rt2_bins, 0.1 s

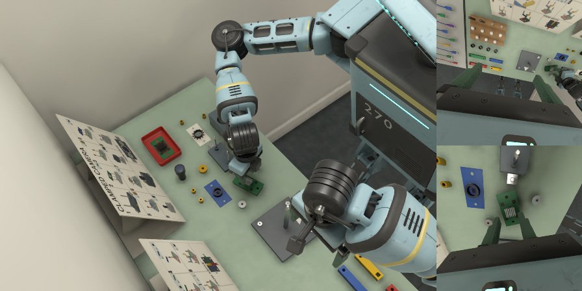R 399 -238 73, 0 0 -100, -95 -32 0, 38. L 485 117 405, 0 0 -100, 0 -100 0, 110. Base. Camera 761 294 1208, -26 -50 -83, -81 58 -9

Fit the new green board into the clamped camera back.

0 128 128 127 128 128 128 167 128 128 128 128 128 128 0 128 128 128
